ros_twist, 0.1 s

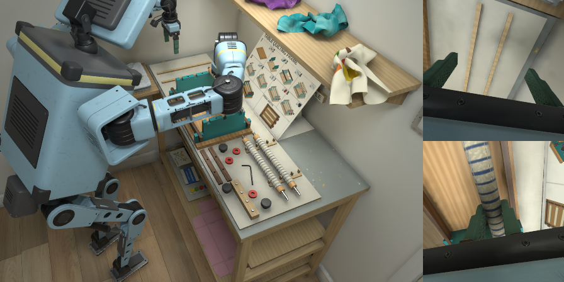R 596 -172 149, -1 -3 -100, 94 -34 0, 25. L 624 216 171, 0 0 -100, 29 96 0, 110. Base. Camera -256 -940 992, 50 49 -71, 72 -69 3

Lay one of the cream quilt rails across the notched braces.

right_twist: {linear: {x: 0.001, y: 0.001, z: -0.013}, angular: {x: 0.00, y: 0.00, z: 0.00}}
right_gripper: {position: 0.000}
left_twist: {linear: {x: 0.000, y: 0.000, z: 0.000}, angular: {x: 0.00, y: 0.00, z: 0.00}}
left_gripper: {position: 0.110}
cmd_vel: {linear: {x: 0.000, y: 0.000}, angular: {z: 0.00}}
